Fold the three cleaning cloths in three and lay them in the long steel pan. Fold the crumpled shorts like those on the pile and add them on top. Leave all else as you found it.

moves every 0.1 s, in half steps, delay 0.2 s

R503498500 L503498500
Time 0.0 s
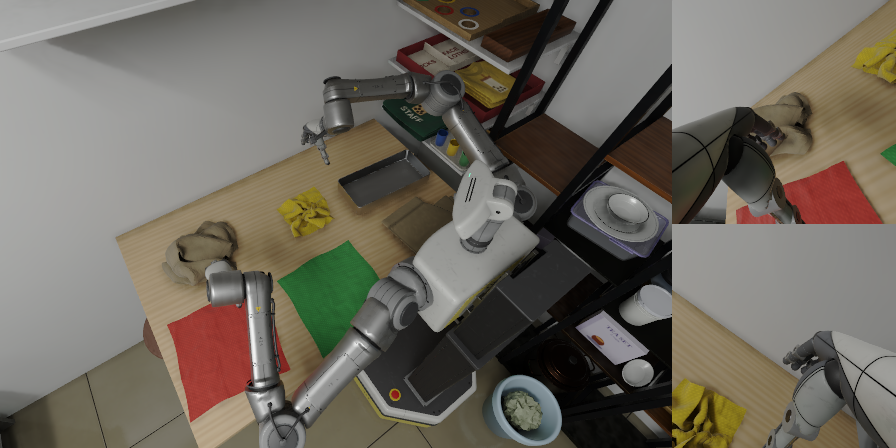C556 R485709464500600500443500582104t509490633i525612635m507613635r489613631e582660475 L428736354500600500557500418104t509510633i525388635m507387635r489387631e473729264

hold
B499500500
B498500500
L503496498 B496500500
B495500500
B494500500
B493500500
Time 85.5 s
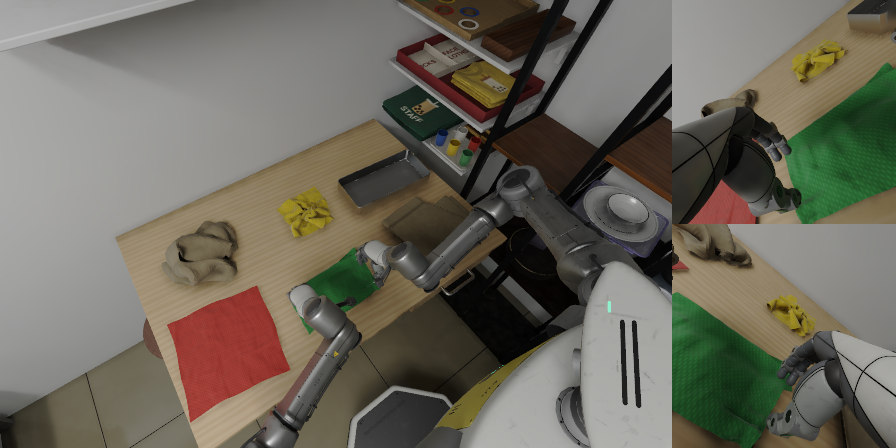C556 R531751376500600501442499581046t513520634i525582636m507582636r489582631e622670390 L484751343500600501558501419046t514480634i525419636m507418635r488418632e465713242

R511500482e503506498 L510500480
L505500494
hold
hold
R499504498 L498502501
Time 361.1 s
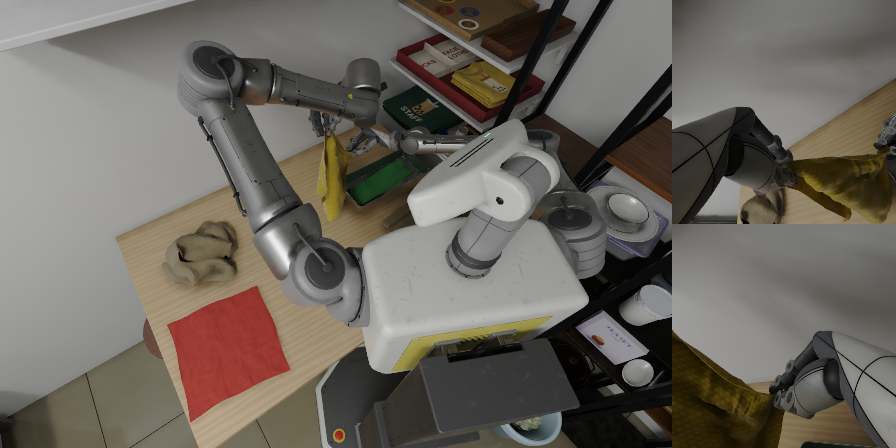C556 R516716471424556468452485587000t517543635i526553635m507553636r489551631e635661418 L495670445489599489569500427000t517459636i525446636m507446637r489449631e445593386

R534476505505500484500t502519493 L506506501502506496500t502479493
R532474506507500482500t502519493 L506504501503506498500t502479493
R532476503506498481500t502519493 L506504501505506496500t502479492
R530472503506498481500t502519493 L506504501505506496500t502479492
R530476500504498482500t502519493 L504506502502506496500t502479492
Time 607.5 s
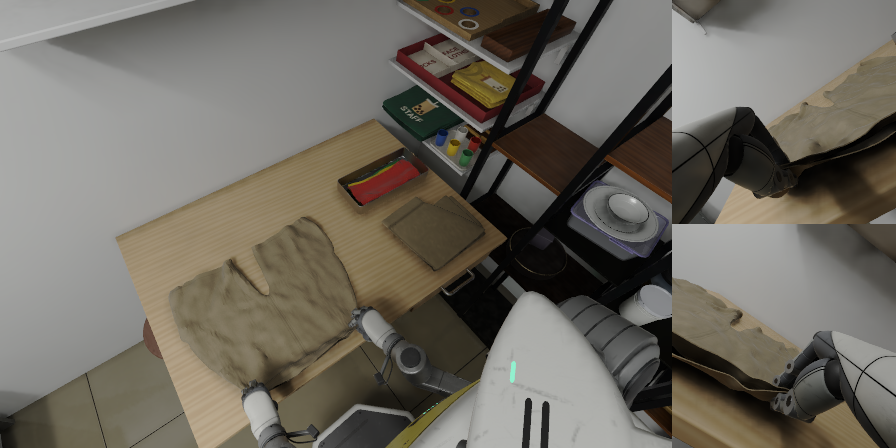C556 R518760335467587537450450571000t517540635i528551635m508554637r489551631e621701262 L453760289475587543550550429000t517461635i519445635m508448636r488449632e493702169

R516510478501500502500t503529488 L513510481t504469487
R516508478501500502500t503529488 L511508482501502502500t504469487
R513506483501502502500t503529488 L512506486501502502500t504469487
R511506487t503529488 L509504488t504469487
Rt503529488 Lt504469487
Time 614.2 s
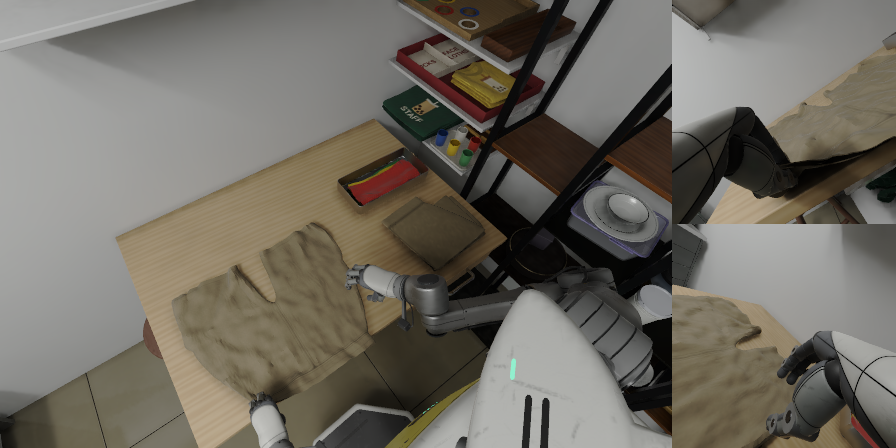C556 R520731349475595516419470551049t513518634i525583636m507583635r489584631e639677328 L458763283474585546548552429000t517461635i519445635m508448636r488449632e486699163

R429472535496484491500e426462589 Lt504469487
R425472530497484492500 Lt504469487
R423474530497482492500 L500498497t504469487
R421474528497482492500 Lt504469487
R418476530497482492500 Lt504469487
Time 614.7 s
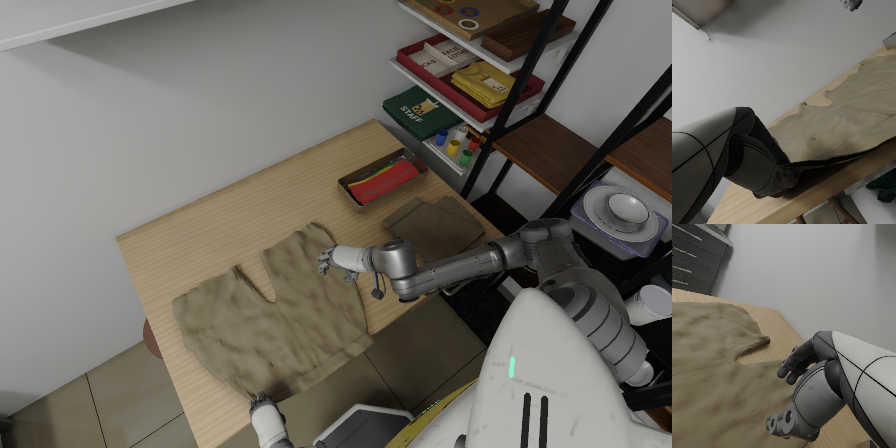C556 R503724358482598508410480539049t513518634i525583636m507583635r489584631e620668352 L458763283474585546548552429000t517461635i519445635m508448636r488449632e486699163

R416478527497484492500 Lt504469487
R412480525497484492500 Lt504469487
R412480525498484494500 Lt504469487
R407482526499484496500 Lt504469487
R405484523499484496500e394454528 Lt504469487
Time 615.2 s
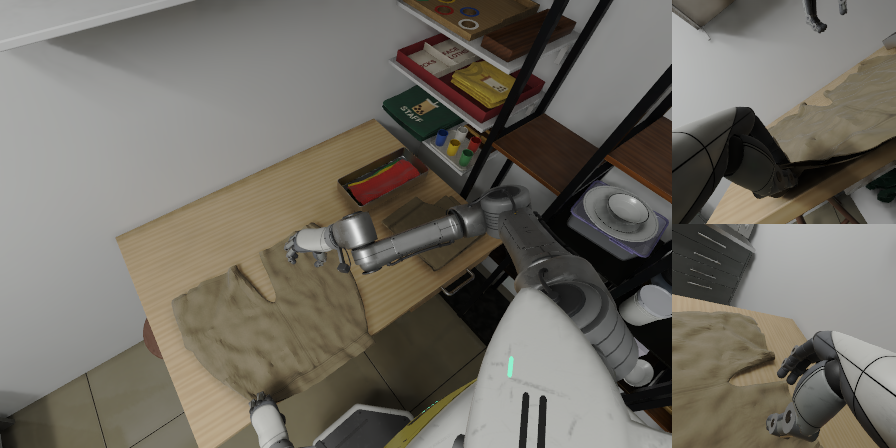C556 R479718366489599503403489523049t513518634i525583636m507583635r489584631e596658367 L458763283474585546548552429000t517461635i519445635m508448636r488449632e486699163

R402486522499482496500 Lt504469487
R401486523499482496500 Lt504469487
R404490521500484497500 Lt504469487
R409492518502486499500 Lt504469487
R421494514502488499500 Lt504469487
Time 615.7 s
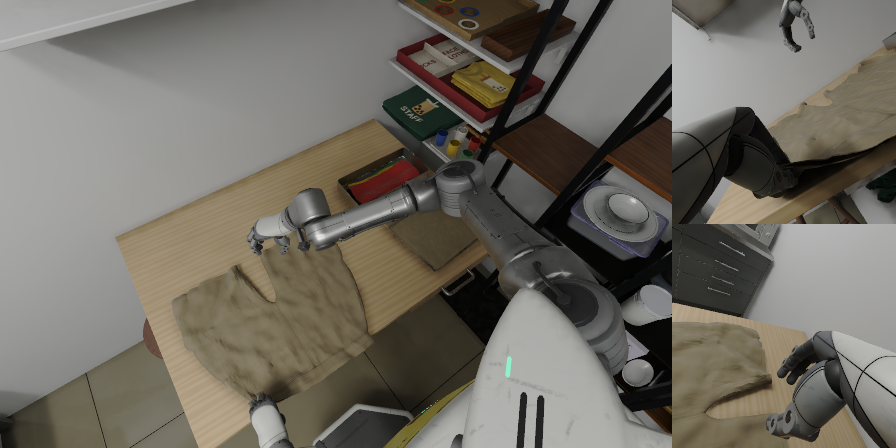C556 R457715373494600500401494509049t513518634i525583636m507583635r489584631e568646373 L458763283474585546548552429000t517461635i519445635m508448636r488449632e486699163

R437494512500492500500 Lt504469487
R460496507501494502500 Lt504469487
R484496502501498502500 Lt504469487
Lt504469487
Lt504469487
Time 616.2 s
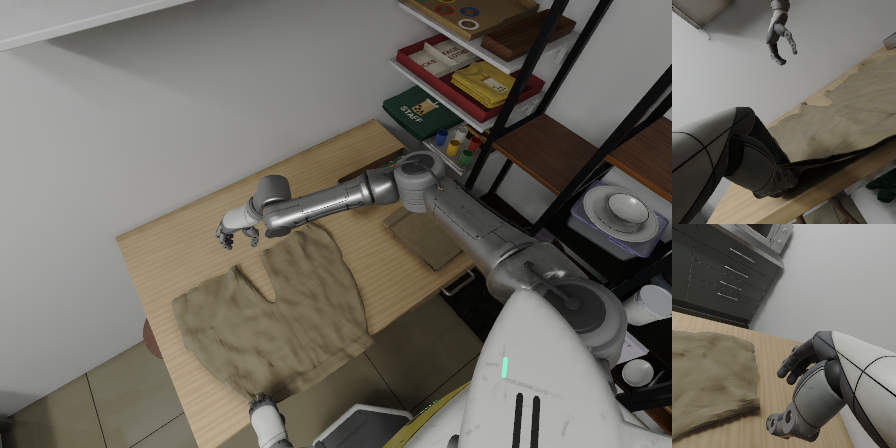C556 R435714377495600499400495497049t513518634i525583636m507583635r489584631e547639370 L457763283475585546548552430000t517461635i519445635m508448636r488449632e486699163

Lt504469487
Lt504469487
Lt504469487
Lt504469487
R503498498 Lt504469487
Lt504469487
Lt504469487
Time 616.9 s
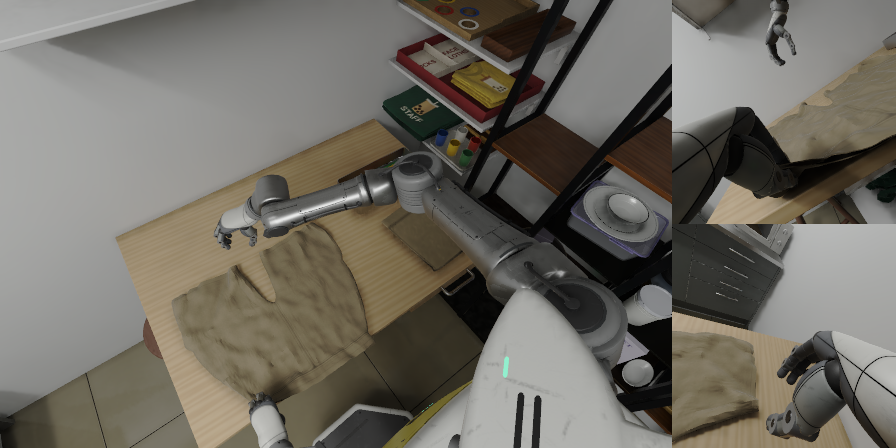C556 R435714377495600500400495497049t513518634i525583636m507583635r489584631e546640370 L457763283475585546548552429000t517461635i519445635m508448636r488449632e486699163

Lt504469487
Lt504469487
R502502499 L502498499t504469487e508504501
R503508498 Lt504469487e513508501
R503516498e496514498 Lt504469487e518516497
R503520498e494520499 L502496499t504469487e521522495
R502526499e496528498 Lt504469487e528528494
R502530499e496534498 Lt504469487e534530495
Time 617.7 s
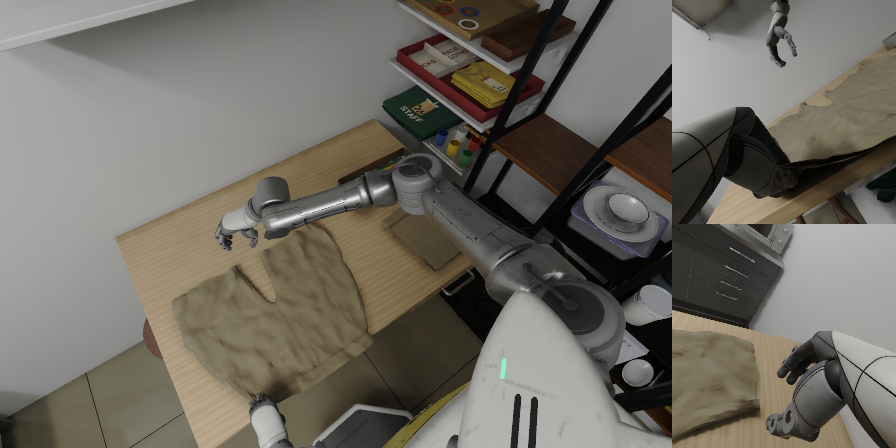C556 R435716377495600500400495497049t513518634i525583636m507583635r489584631e547641370 L458763283475585546548552429000t517461635i519445635m508448636r488449632e488701162

R502536499e496540498 Lt504469487e540534498
R502538499e496542498 L502498499501500502500t504469487e544538500
R503540498e497544500 L502498499t504469487e547540500
R503540498e497544500 Lt504469487e538540502
R502540499e497542500 Lt504469487e522540499
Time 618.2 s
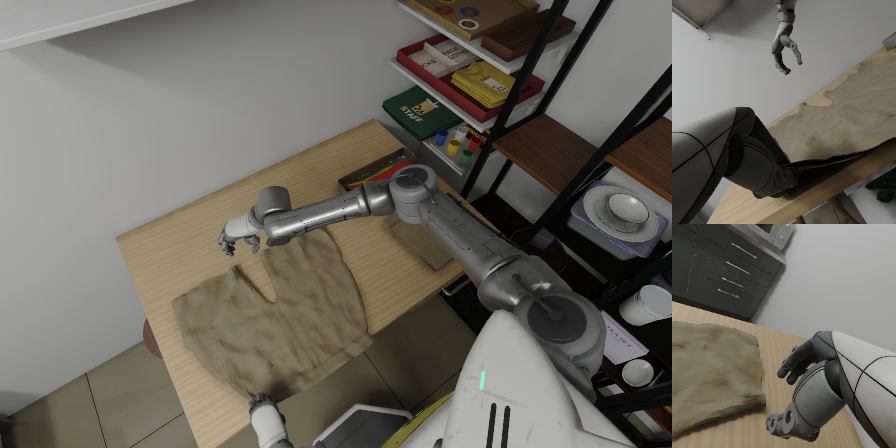C556 R435724377495600500400495497049t513518634i525583636m507583635r489584631e546650370 L458763283475585546548552429000t517461635i519445635m508448636r488449632e497708161

R502538499e496542498 Lt504469487e501538494
R500536497e496538498 Lt504469487e488536491
R500532497e496534498 Lt504469487e481532491
R500526497e496530498 L502500499t504469487e481528494
R502522499e497524500 Lt504469487e485524496
